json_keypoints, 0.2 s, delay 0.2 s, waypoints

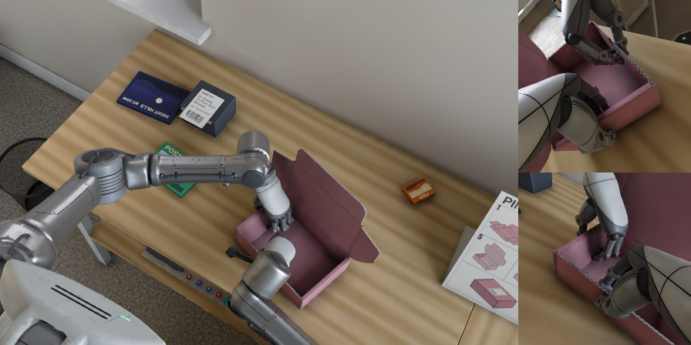R 496 -29 48, -8 22 -97, 99 -7 -10, 0, tips 17 39 134, 24 53 134, 7 51 132, -11 48 129. L 604 33 30, 5 17 -98, 29 94 17, 30, tips 16 -32 133, 24 -77 135, 6 -79 135, -12 -79 131. Base. Camera 57 -236 1323, 44 24 -87, 52 -86 3
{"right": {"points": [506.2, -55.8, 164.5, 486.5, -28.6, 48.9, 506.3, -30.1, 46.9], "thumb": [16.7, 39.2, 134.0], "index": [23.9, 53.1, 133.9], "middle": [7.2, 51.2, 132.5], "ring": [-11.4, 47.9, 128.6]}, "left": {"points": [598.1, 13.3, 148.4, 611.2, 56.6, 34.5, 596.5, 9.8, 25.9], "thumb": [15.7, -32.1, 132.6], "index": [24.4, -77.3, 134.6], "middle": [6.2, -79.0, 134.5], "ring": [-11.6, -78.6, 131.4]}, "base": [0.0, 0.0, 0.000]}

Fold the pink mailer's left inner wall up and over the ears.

{"right": {"points": [505.7, -52.8, 154.7, 485.2, -26.9, 38.9, 505.5, -28.3, 36.8], "thumb": [23.2, 83.0, 110.6], "index": [19.1, 32.3, 123.0], "middle": [5.8, 44.5, 128.5], "ring": [-11.2, 48.5, 128.9]}, "left": {"points": [599.2, 13.0, 148.0, 609.5, 47.0, 32.2, 600.0, 17.0, 27.0], "thumb": [14.8, -47.9, 128.3], "index": [24.1, -66.6, 132.6], "middle": [6.2, -73.0, 133.6], "ring": [-11.6, -75.7, 130.8]}}
